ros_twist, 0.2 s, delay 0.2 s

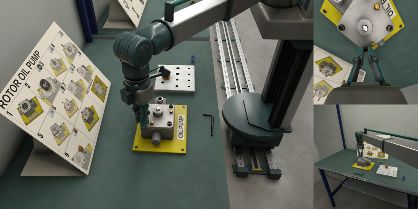R 617 809 949, -2 0 -100, -74 67 2, 11. Base. Camera 504 1326 1477, 10 -74 -67, -99 -10 -3

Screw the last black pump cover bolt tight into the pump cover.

twist: {linear: {x: -0.002, y: -0.014, z: 0.000}, angular: {x: -0.03, y: -0.01, z: -2.09}}
gripper: {position: 0.000}
cmd_vel: {linear: {x: 0.000, y: 0.000}, angular: {z: 0.00}}
